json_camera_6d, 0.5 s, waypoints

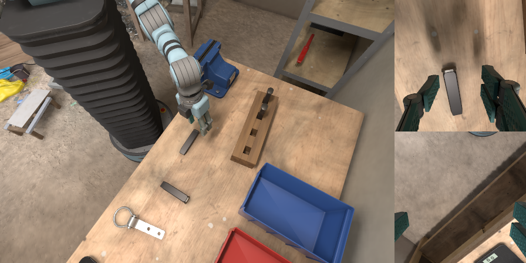R -546 92 446, 5 43 90, 97 -23 6, 120. L 4 -26 656, 14 49 86, 76 51 -41, 54. Camera 662, -5 -43 -90
{"right": {"position": [-0.546, 0.092, 0.446], "rotation": [-0.235, -0.871, 0.431, 0.971, -0.231, 0.061], "gripper": 0.120}, "left": {"position": [0.004, -0.026, 0.656], "rotation": [0.636, -0.710, 0.301, 0.759, 0.507, -0.409], "gripper": 0.054}}

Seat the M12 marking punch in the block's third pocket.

{"right": {"position": [-0.546, 0.092, 0.446], "rotation": [-0.234, -0.872, 0.430, 0.971, -0.231, 0.062], "gripper": 0.120}, "left": {"position": [-0.017, -0.011, 0.663], "rotation": [0.525, -0.705, 0.477, 0.850, 0.456, -0.262], "gripper": 0.054}}
